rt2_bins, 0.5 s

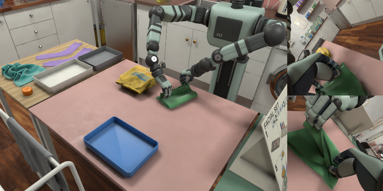R 551 -112 828, 1 7 -100, 21 98 7, 5, tips 14 33 103, 18 50 105, 4 51 105, -11 45 102. L 429 -60 864, -2 -8 -100, 20 98 -8, 0, tips 14 -37 103, 17 -50 105, 3 -47 105, -10 -45 103. Base. Camera 1379 400 1534, -63 -51 -59, -63 78 0

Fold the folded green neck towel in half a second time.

0 127 124 128 129 128 128 198 127 109 133 128 140 131 128 136 130 128 136 128 128 128 128 128 128 128 255 128 128 128 128 128 128 128 128 128 128 129 128 128 128 128
